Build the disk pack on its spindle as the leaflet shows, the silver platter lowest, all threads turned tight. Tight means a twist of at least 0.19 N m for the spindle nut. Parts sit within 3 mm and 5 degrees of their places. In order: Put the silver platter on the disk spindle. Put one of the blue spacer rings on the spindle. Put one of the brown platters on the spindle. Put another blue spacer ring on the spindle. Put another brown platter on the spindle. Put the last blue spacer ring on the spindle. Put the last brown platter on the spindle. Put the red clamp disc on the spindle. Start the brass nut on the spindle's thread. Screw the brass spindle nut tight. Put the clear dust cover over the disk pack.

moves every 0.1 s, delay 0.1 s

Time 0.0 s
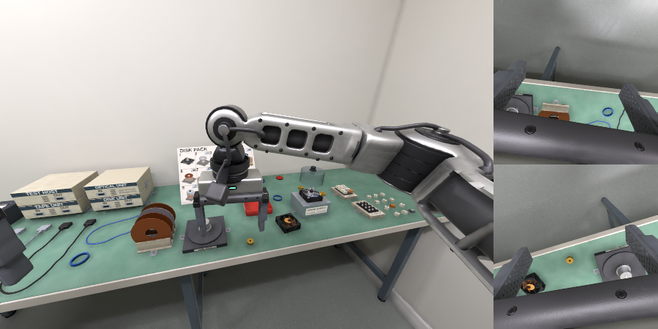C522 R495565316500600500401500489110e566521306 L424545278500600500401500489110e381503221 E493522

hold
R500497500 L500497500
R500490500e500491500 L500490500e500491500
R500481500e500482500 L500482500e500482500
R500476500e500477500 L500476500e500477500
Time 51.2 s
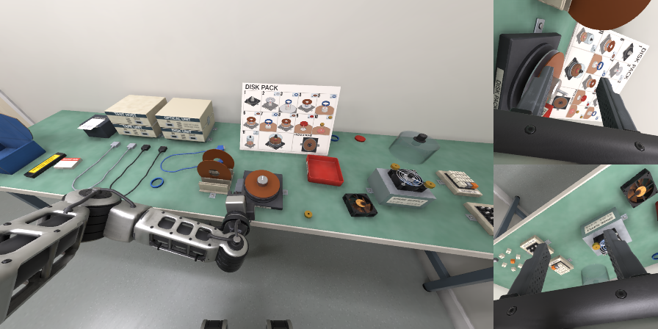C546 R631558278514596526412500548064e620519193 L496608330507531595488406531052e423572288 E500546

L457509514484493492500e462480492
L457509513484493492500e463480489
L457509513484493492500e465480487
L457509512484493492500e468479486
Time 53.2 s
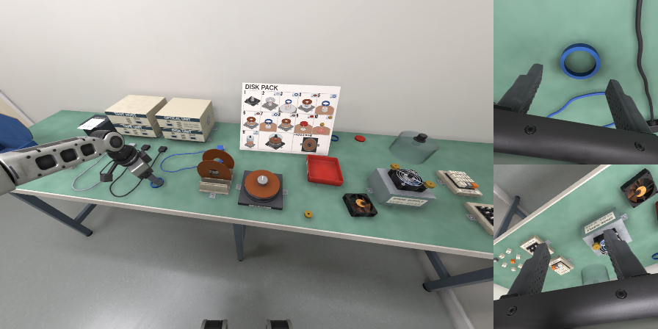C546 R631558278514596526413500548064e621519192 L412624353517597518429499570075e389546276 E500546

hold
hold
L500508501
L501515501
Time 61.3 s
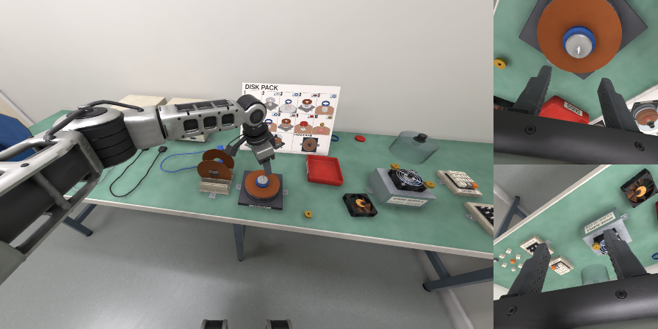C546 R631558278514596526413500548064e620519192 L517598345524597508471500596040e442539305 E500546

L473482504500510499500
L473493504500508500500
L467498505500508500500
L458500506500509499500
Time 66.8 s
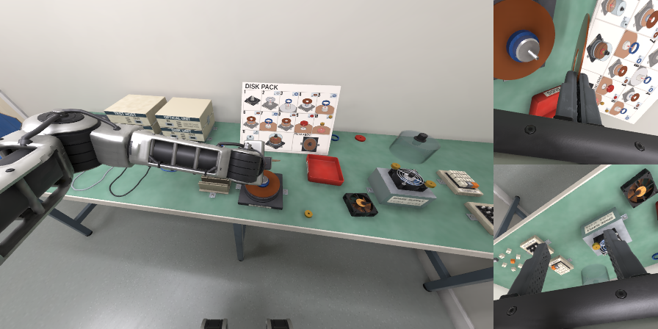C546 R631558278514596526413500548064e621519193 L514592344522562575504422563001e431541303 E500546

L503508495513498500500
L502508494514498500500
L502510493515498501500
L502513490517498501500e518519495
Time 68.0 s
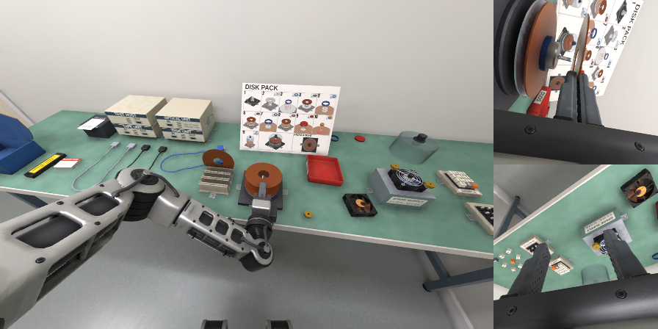C546 R631559278514596526413500548064e620519192 L516608332515509599501400509001e448567295 E500546

hold
hold
hold
L500501500
L499503499
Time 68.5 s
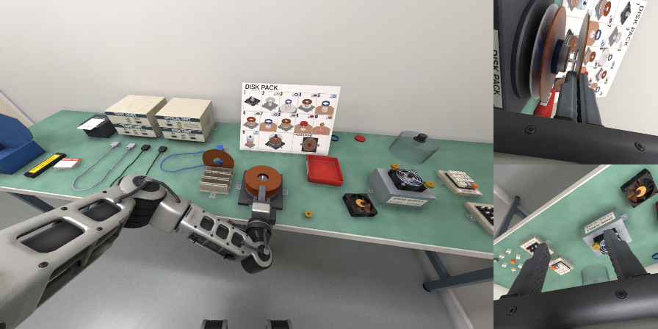C546 R631558278514596526413500548064e621519192 L516611332514509599502400509001e448569294 E500546

L499504499
L499504500
L500505500
L501505499
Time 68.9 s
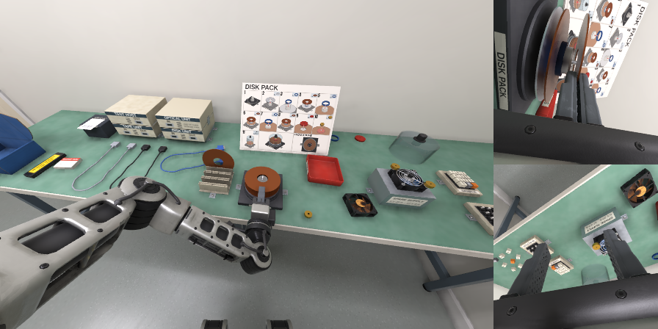C546 R631558278514596526413500548064e621519192 L515613332514509599502400509001e448570293 E500546

L501505499
L500504500
L500505500
L500505499
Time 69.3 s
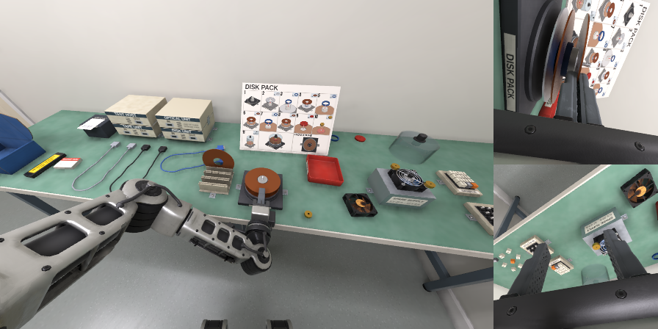C546 R631558278514596526413500548064e620519192 L516615332514509599502400509001e448571292 E500546

L500504499
hold
hold
hold
R499497511501499499500 L500500499500500500510
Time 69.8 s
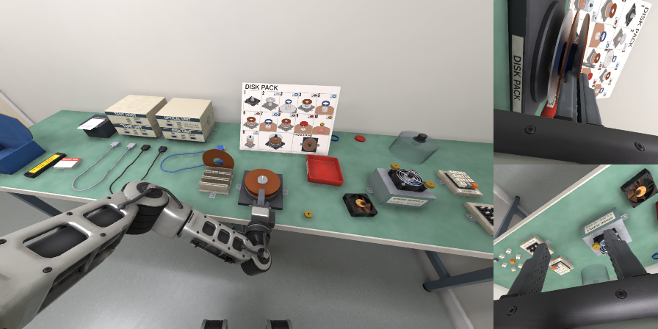C546 R631558278514596526413500548064e621519192 L516616332514509599502400509001e449572292 E500546

R499494523503497499500 L500500498500500500507
R498494535504496499500 L498499490e496505496
R498497542505496498500 L497497483e491510492
R497499541505496498500 L497492484e488510492
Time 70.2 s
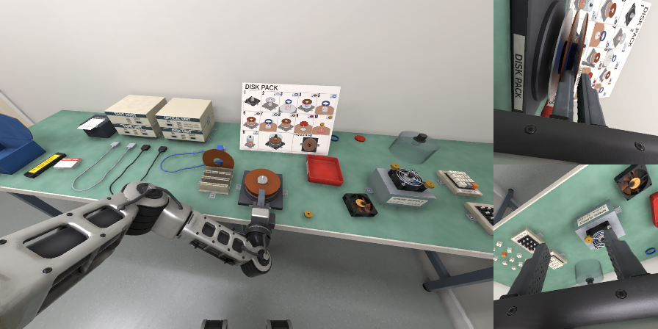C546 R630557286514594530411499545064e624519199 L515616330514509599502400509007e448573291 E500546

R497499538504496499500 L497486490e487506495
R498499543505496498500 L493476496498500499500
R497500551506496498500 L485468499495499498500
R496500556506495498500 L471468506490497496500
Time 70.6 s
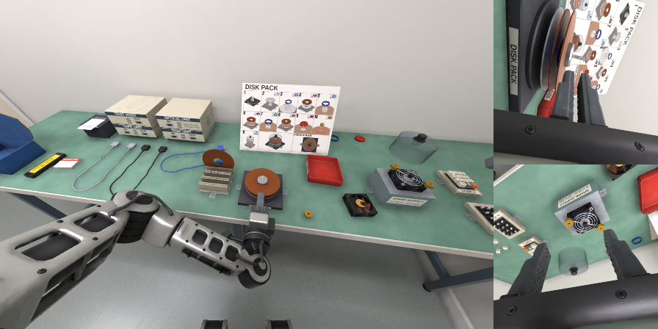C546 R629556304515592537408499540064e630521214 L513610325515510598501401510007e442575290 E500546

R497499558506494497500 L460474511486496494500
R497498558507494497500 L454478513484495493500e448473502
R496499557507495497500 L452480513484495493500e448471497
R496499557506495497500 L452481514483495493500e447469492
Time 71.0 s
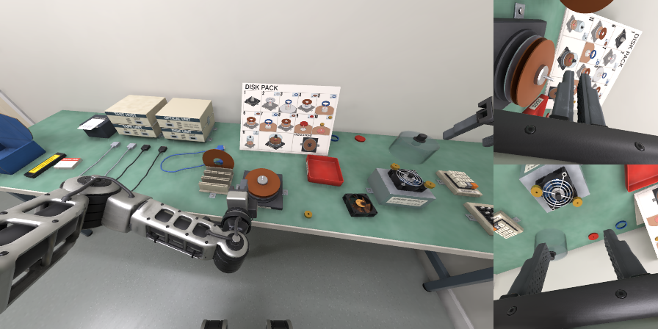C546 R628556328514588545405498532064e632527235 L498599329511528595493404529007e424566292 E500546

R496499557506495497500 L452482513483496493500e448466486
R497498557507495498500 L453481511483496493500
R498498554507495498500 L452481507483495493500
R498499544505496498500 L452482502483495494500
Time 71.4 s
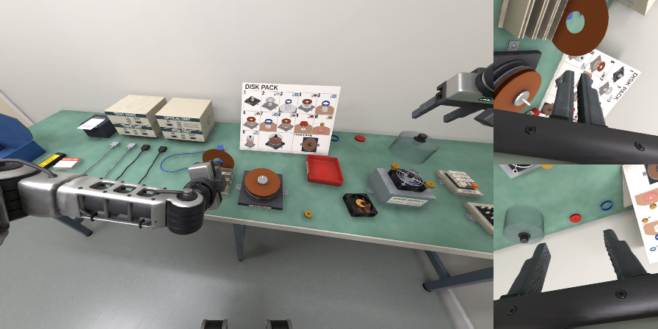C546 R626556352513583554403499525064e628532255 L478590334509550586481416551007e402551286 E500546

R498499531504497498500e490499522 L451482498483496494500
R500498515 L451481492483496493500
R501498504 L451481487483495493500
R501500500 L452482481483495494500
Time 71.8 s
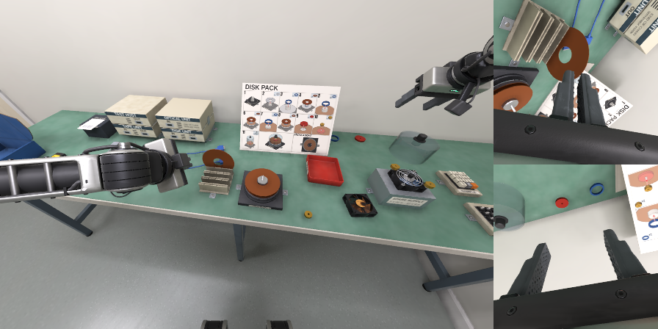C546 R625556366512580559402500521064e623533265 L457582334510569572470433568007e384538271 E500546

L453483477483496494500
L455483473484496494500
L456483471485496494500
L457484470485496494500
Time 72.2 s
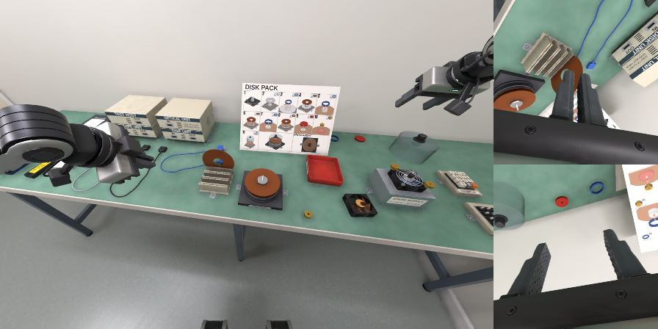C546 R626556367512580559402500521064e623533265 L437574325513583555460453579007e374530249 E500546

L457484470484496494500
L457484469484496494500
L457483469485496494500
L457483469485497494500e500502476
